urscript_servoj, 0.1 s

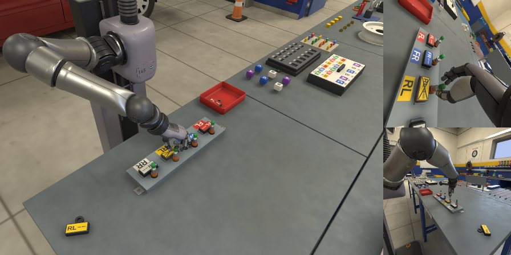R joints 149 57 21 116 133 32 145, 451 -157 925, 0 0 -100, 55 84 0, 21, tips 13 22 104, 20 56 105, 5 56 105, -9 34 55. Torso joints 714. Base. Camera 852 -548 1524, -49 55 -68, 72 69 4
servoj([2.5982, 0.9870, 0.3682, 2.0323, 2.3280, 0.5662, 2.5248])
rq_move(188)
set_thumb([0.013, 0.022, 0.104])
set_index([0.020, 0.056, 0.105])
set_middle([0.005, 0.056, 0.105])
set_ring([-0.009, 0.034, 0.055])
set_torso([0.714])
set_base([0.000, 0.000, 0.0000])

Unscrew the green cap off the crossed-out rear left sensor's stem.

servoj([2.6047, 0.9833, 0.3627, 2.0326, 2.3258, 0.5631, 2.5351])
set_index([0.020, 0.055, 0.105])
set_ring([-0.009, 0.034, 0.056])
